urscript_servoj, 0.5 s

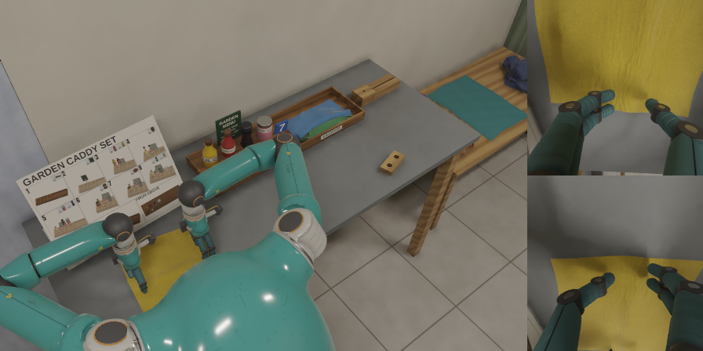R joints 91 57 -66 130 -98 91 95, 364 -107 851, 2 1 -100, -100 4 -2, 45, tips 0 -9 146, 12 53 147, -12 53 147. L joints 96 54 -71 126 -97 88 -90, 381 90 852, 3 -1 -100, -100 4 -3, 43, tips 0 52 146, 12 -8 146, -12 -8 146. Torso joints 415. Base. Camera -420 228 2074, 54 -39 -74, -59 -80 0
servoj([1.5880, 0.9888, -1.1583, 2.2767, -1.7039, 1.5955, 1.6604]) # right
rq_move(164) # right
set_thumb([0.000, -0.009, 0.146]) # right
set_index([0.012, 0.053, 0.147]) # right
set_middle([-0.012, 0.053, 0.147]) # right
servoj([1.6784, 0.9508, -1.2429, 2.2036, -1.6909, 1.5438, -1.5641]) # left
rq_move(168) # left
set_thumb([0.000, 0.052, 0.146]) # left
set_index([0.012, -0.008, 0.146]) # left
set_middle([-0.012, -0.008, 0.146]) # left
set_torso([0.415])
set_base([0.000, 0.000, 0.0000])

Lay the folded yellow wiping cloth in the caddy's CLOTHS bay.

servoj([1.5588, 0.9826, -1.1751, 2.2737, -1.7436, 1.5826, 1.7018]) # right
set_thumb([0.000, -0.010, 0.146]) # right
set_index([0.012, 0.052, 0.147]) # right
servoj([1.6576, 0.9366, -1.2620, 2.1760, -1.7250, 1.5255, -1.6377]) # left
set_base([0.000, 0.000, -0.0001])
